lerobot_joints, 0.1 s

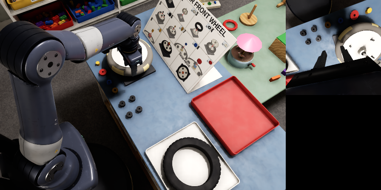R joints -26 31 84 0 66 25, 467 195 127, -1 -1 -100, 0 100 -1, 48. Torso joints 412. Base. Camera 249 -266 843, 24 41 -88, 86 -51 0
{"j1.pos": -25.6, "j2.pos": 30.6, "j3.pos": 83.8, "j4.pos": 0.0, "j5.pos": 66.3, "j6.pos": 25.5, "grip.pos": 43, "t1.pos": 412.1, "forward.pos": 0.0, "left.pos": 0.0, "turn_left.pos": 0.0}

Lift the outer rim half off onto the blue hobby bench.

{"j1.pos": -29.1, "j2.pos": 34.3, "j3.pos": 72.6, "j4.pos": 0.2, "j5.pos": 73.7, "j6.pos": 28.9, "grip.pos": 43, "t1.pos": 412.1, "forward.pos": 0.0, "left.pos": 0.0, "turn_left.pos": 0.0}
